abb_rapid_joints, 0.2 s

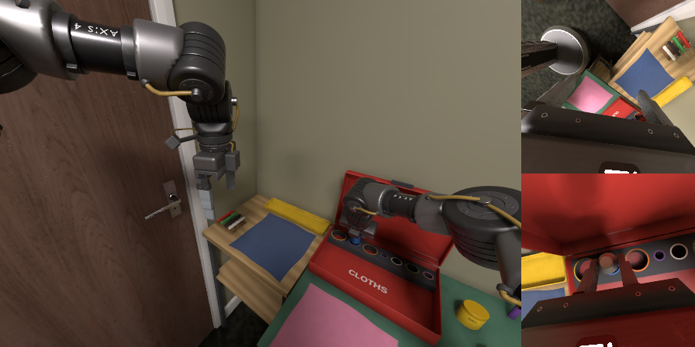R joints 97 7 -124 58 -59 -11 -10, 764 -213 82, 52 -25 -82, -44 -90 0, 34. L joints 144 20 -123 102 -69 47 75, 484 191 363, 0 0 -100, 100 0 0, 110. Torso joints 687. Base. Camera 140 20 613, 87 20 -45, 22 -98 0
T_ROB_R: MoveAbsJ [97.1,7.0,-123.7,57.5,-58.7,-11.4,-9.8], vmax, fine, tool0;
T_ROB_R: g_MoveTo 34.0;
T_ROB_L: MoveAbsJ [144.4,20.1,-123.3,101.9,-69.3,47.0,75.4], vmax, fine, tool0;
T_ROB_L: g_MoveTo 110.0;
Set_torso [686.6];
Set_base [0.0,0.0,0.0];

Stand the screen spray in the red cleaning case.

T_ROB_R: MoveAbsJ [96.4,6.8,-123.9,57.1,-58.2,-11.7,-9.9], vmax, fine, tool0;
T_ROB_R: g_MoveTo 30.2;
